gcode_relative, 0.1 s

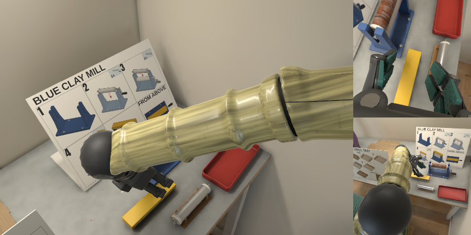R 650 84 108, 37 -31 -88, -68 -74 -2, 68. Base. Camera 244 31 710, 72 -1 -69, -2 -100 0

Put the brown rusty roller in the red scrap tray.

G91 G1 X11.8 Y-1.6 Z18.5 A0.4 B-0.5 C0.0 S68.1
